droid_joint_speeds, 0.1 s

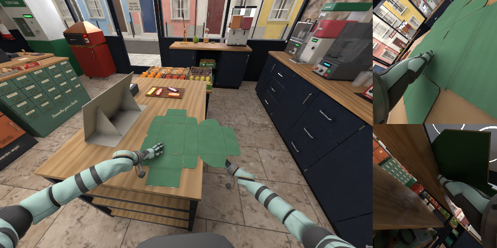R joints 16 32 -31 71 -16 30 33, 519 -186 773, 61 46 -65, 52 39 76, 25, tips 47 87 63, 22 121 81, 3 129 86. L joints 35 48 -50 104 45 -49 43, 494 144 830, 15 -9 -98, -83 53 -17, 28, tips 47 -87 62, 22 -123 77, 3 -133 79. Torso joints 282. Base. Camera 122 -5 1417, 74 -5 -67, -6 -100 1

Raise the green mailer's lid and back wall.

[-0.01, 0.37, -0.18, 0.63, 0.17, -0.72, 0.51, 0.69, 0.000, 0.000, 0.000, 0.000, 0.000, 0.000, 0.000, 0.000, 0.000, 0.01, -0.01, -0.01, -0.02, 0.01, 0.00, -0.01, 0.84, 0.000, 0.000, 0.000, 0.001, 0.011, 0.001, 0.000, 0.000, 0.000, 0.000, 0.000, 0.000, 0.00]
